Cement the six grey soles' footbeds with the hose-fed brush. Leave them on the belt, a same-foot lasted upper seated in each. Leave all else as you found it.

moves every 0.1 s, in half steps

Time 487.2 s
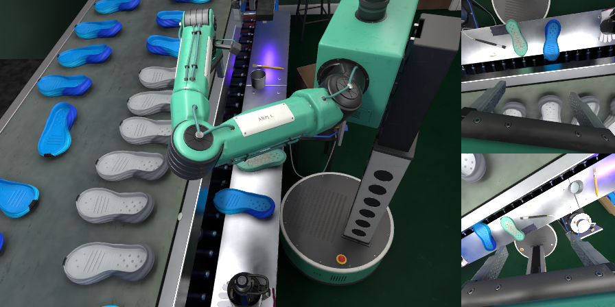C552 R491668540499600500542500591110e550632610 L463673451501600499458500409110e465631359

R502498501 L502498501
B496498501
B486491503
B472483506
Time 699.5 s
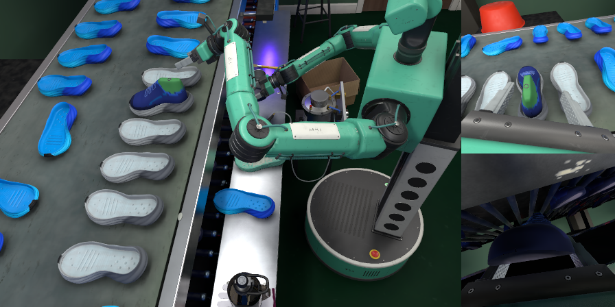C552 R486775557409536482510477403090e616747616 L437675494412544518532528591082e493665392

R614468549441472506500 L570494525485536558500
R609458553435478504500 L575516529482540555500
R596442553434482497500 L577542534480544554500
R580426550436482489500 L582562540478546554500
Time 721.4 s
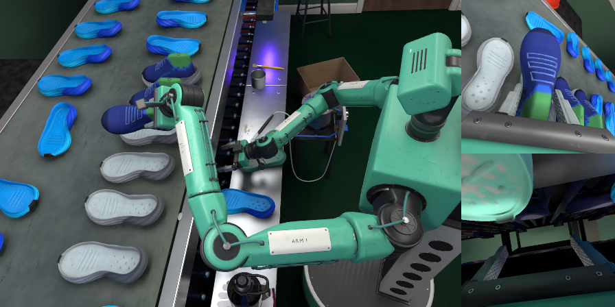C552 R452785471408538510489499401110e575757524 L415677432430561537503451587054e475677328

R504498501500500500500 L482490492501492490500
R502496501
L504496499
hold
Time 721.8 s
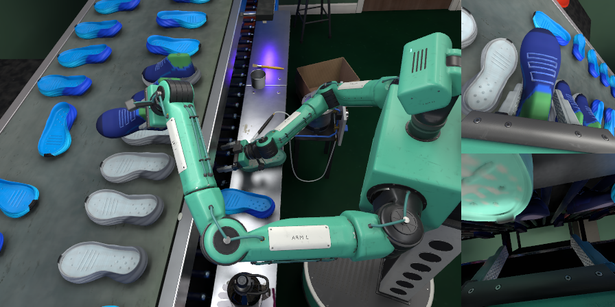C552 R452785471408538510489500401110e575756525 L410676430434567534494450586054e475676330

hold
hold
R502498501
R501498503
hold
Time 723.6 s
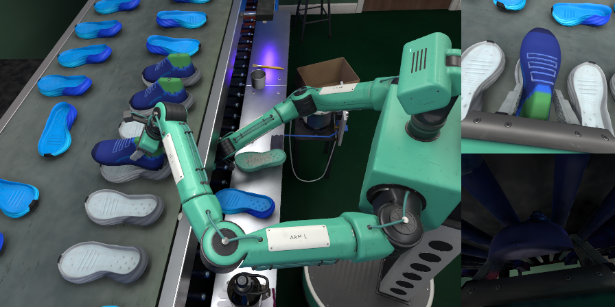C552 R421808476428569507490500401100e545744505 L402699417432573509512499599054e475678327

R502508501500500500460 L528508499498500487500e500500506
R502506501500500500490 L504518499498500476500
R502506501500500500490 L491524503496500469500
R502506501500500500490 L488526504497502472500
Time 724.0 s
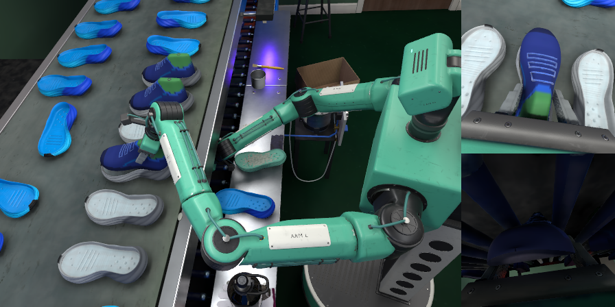C552 R421808476428569507490500401090e545744504 L404703416445583507512499599054e475679331

L491522503498500476500
L492518504497500482500
L489522503498498487500
L487524500499496491500
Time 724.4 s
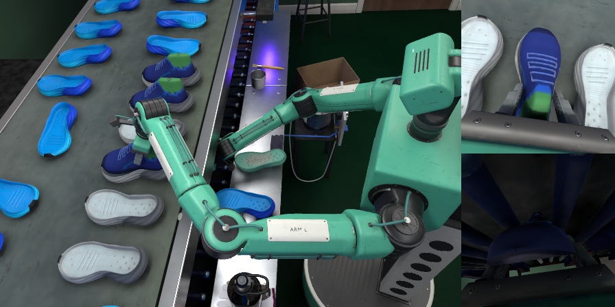C552 R421808476428569507490500401090e545744504 L403704416455589506512499599054e474679336

L484526499497494495500
L490512499498496499500
hold
hold
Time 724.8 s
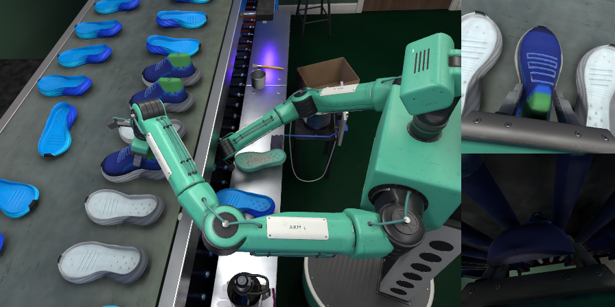C552 R421808476428569507490500401090e545744504 L401706417458590505510499600054e474679338

R497480501502500520500 L492510497498498499528
R496452501504500539500 L494508498
R503422499505498554500 L505490497
R520412492506498557500 L518466497499500502500
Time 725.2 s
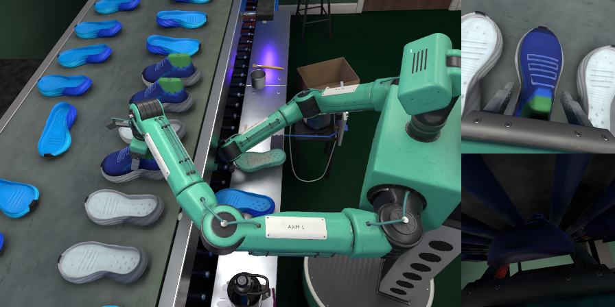C552 R421801476415551509490500401090e551750508 L401706416458591504509500600082e474679338

R547416492506498551500 L535436497500502506500
R569416489506498540500 L547416497499504510500
R588420489503500522500 L552418496494510523500e511460472
R599426487501500504500 L551432500492516537500e511468461
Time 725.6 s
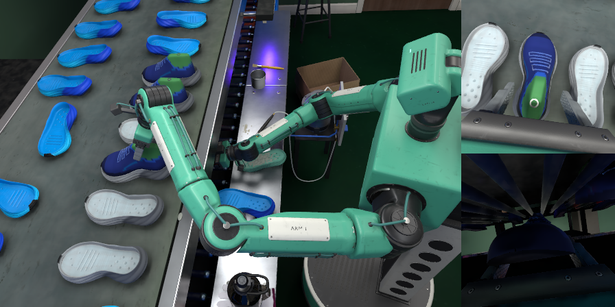C552 R434785474404526509490500400090e568760515 L408692416451587505513502599082e476672334

R608434486498492493500 L550448502490522549500
R613444485497482491500 L549454506487526557500
R615460490496468494500 L552454507486528561500
R616474493494456500500 L556454508486528561500
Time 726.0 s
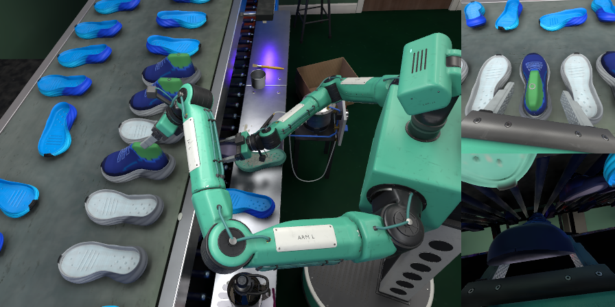C552 R457774472405532497503498400090e582752532 L418682417422562510527519595082e478669323

R617486497492446504500 L558460511486530561500
R616488501485444506500 L561472514486532561500
R608482517473450504500 L563494519487534559500
R599470533459460497500 L570514525485538556500
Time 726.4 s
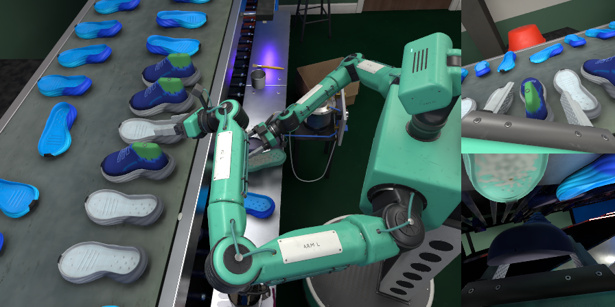C552 R481772472413527458540487409090e604738547 L431676420407526525534542584082e480670313

R582454553444472490500 L576538532484542554500
R568440567432484483500 L581556536483546551500
R558430579425490477500 L585566537483548551500
R550420578425494471500 L588570538483548551500e498554476
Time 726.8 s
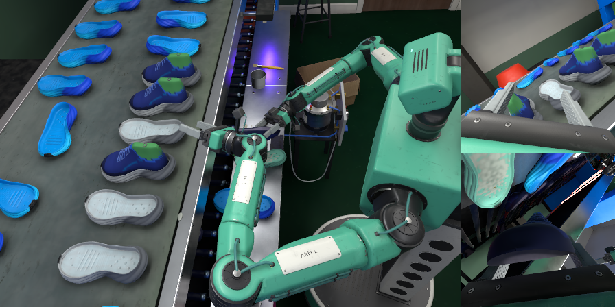C552 R496761485424512436549445432090e620725554 L447687428416497554539565565082e480679307

R544406565431492466500 L590574539483548551500
R539396549441490461500 L593574537483548551500
R533384528453484459500 L593576537481548551500
R528374510464480456500 L593576537481550551500
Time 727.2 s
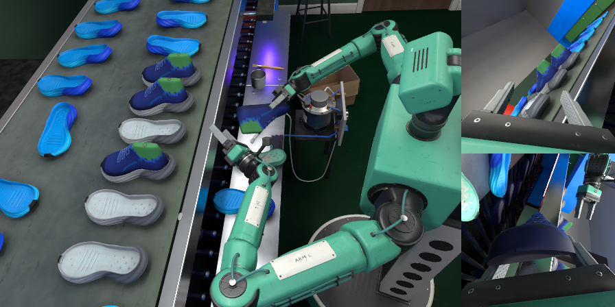C552 R505742495432504427532412465090e629710556 L467703436444480580531585543082e480691304

R523378499472478459500e509440505 L592572546481550551500e496536513
R520390496476480465500e499454504 L592568554482550549500e485528531
R513422498483486475500 L591558568482550549500e481520551
R506456502489494488500 L588550576482548547500e478508566
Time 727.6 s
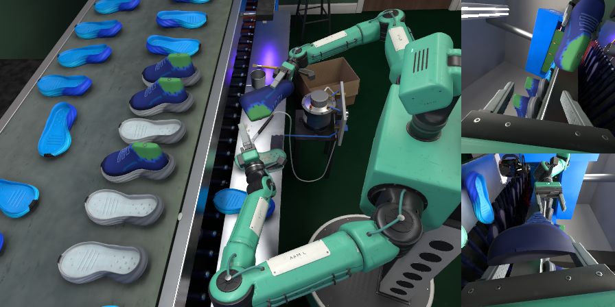C552 R509722495444509417512402482090e631700557 L484716446479478595514596525082e478697309

R502478501e496500499 L580538577486544542500e478494579
Re496500501 L566526567489536534500e482486574
L540514539491522520500
L517504512
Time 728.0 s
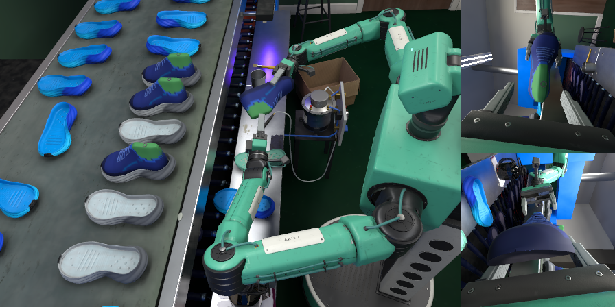C552 R510719495446509416508402484090e631699557 L500724461513487598492599514082e474695323

hold
hold
hold
hold
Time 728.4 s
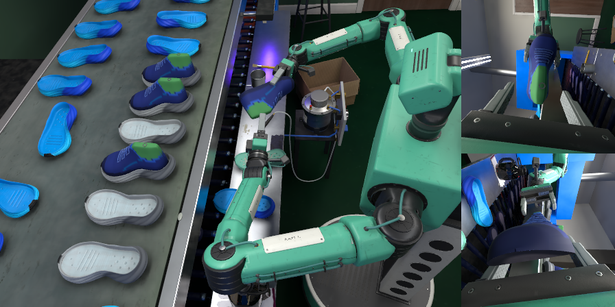C552 R510719495446509416508402484090e631699557 L500724461514487598492599514082e474695323

L501496498
L499496496
hold
hold
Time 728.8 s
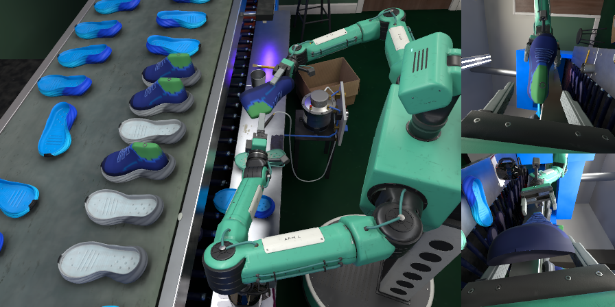C552 R510719495446509416508402484090e631699557 L500723461514487598492599514082e474695323

R501496496
hold
R501494496 L506496515502500501500
R501494496 L510494546503500499500
L516492573e490510579
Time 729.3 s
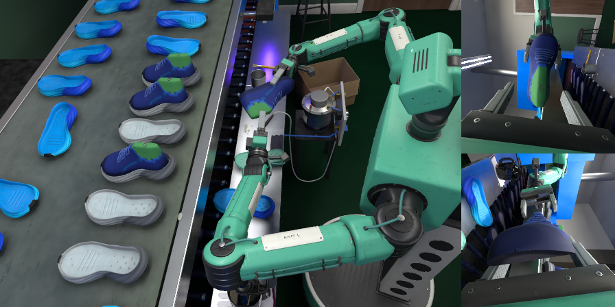C552 R509719495446509416508402484090e631699557 L500723464514487598491599515082e473696327

L518492586501500498500e492508592
L518488584503500497500e495506589
L518490573e499506580
L513492555e502504562
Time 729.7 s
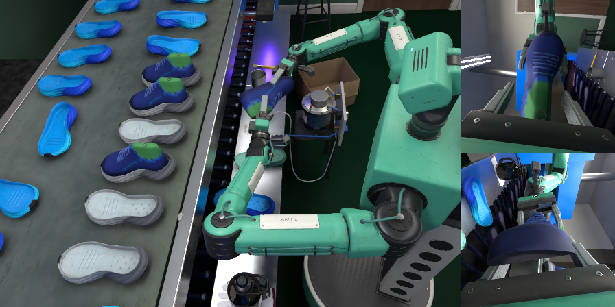C552 R509719495446509416508402484090e631699557 L504722483514485598494598516082e472697345

L507492536e501502540
L504494518500500500460e502502526
L502496507500500500460e502502513
L505496504500502500460e501502511
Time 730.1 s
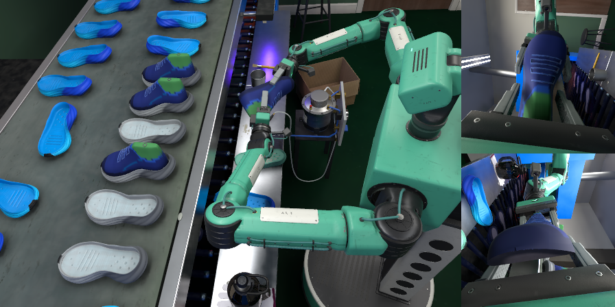C552 R509719496445509417508402484090e631699557 L504721489514485598493598516063e473697351

L504494501500502500460
L504496499500500500490
L504496499502500501490
R501496492500498500500 L504496499503500499490
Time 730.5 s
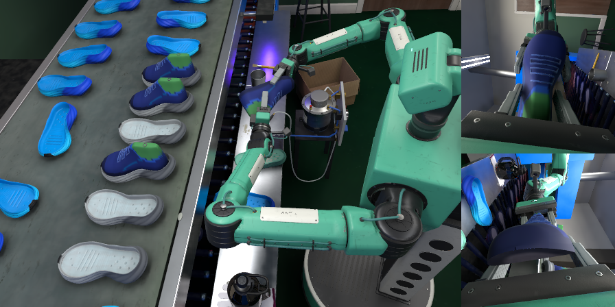C552 R510719496445508417509402485090e631699557 L504721489514485598493599516054e473697351

hold
L504496499500500500500
hold
hold
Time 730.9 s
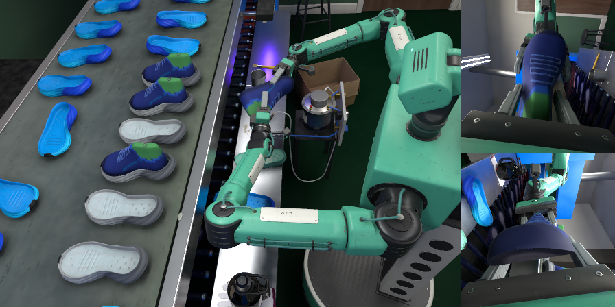C552 R510719496446509417508402484090e631699557 L504721489514485598494598516054e473697351

R501498492499498502520
hold
hold
hold
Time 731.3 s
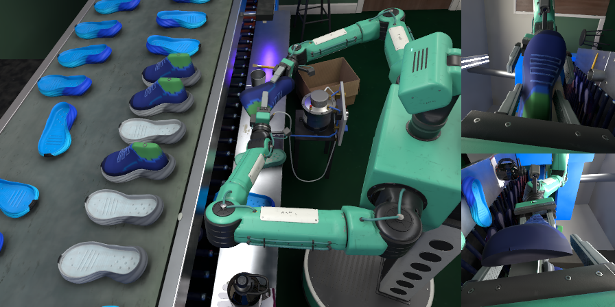C552 R509719495446508416509402485110e630699557 L505722489514486598494599515054e473697351

R502498501 L501492496
R505496516 L494492487
R512494540500502500500 L483496475
R518490567 L471496461503500499500
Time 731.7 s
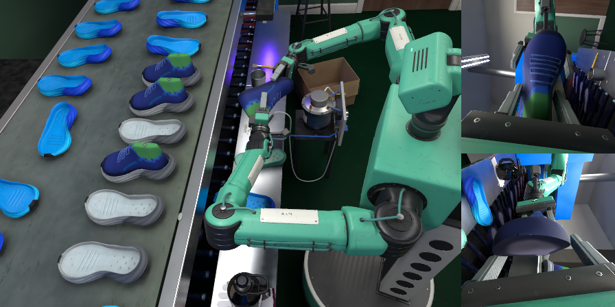C552 R510719499446508416509402485110e632699557 L503721487514486598494599515054e472697349

R517490582504502501500 L461492453504498495500e498502451
R505502573518508504500 L455474451505490479500e498500451
R487518552533514509500 L454452455509484461500
R468532527546518513500 L453428459512476445500
